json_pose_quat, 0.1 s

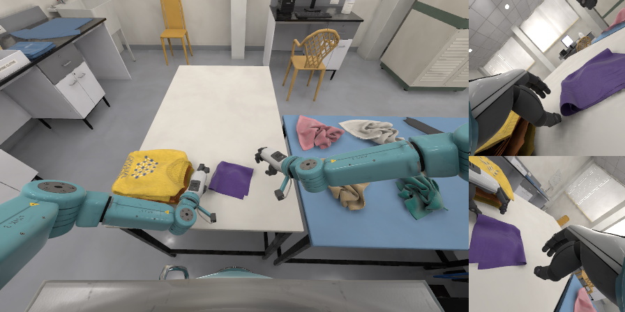R 480 -108 922, 30 11 -95, 80 51 31, 36, tips 15 21 124, 21 72 125, 4 72 125. L 476 117 834, 57 -6 -82, -81 9 -58, 49, tips 15 -15 124, 21 -79 125, 4 -79 125. Base. Head 0 52. Camera 116 0 1447, 62 0 -79, 0 -100 0
{"right": {"position": [0.480, -0.108, 0.922], "rotation": [0.105, 0.478, 0.864, 0.120], "gripper": 0.036, "thumb": [0.015, 0.021, 0.124], "index": [0.021, 0.072, 0.125], "middle": [0.004, 0.072, 0.125]}, "left": {"position": [0.476, 0.117, 0.834], "rotation": [0.202, -0.638, 0.708, -0.225], "gripper": 0.049, "thumb": [0.015, -0.015, 0.124], "index": [0.021, -0.079, 0.125], "middle": [0.004, -0.079, 0.125]}, "base": [0.000, 0.000, 0.000], "head": [0.000, 0.906]}

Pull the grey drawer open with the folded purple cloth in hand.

{"right": {"index": [0.021, 0.073, 0.125]}, "left": {"position": [0.473, 0.117, 0.841], "rotation": [0.198, -0.636, 0.714, -0.217], "gripper": 0.050, "thumb": [0.015, -0.014, 0.124]}, "head": [-0.002, 0.906]}
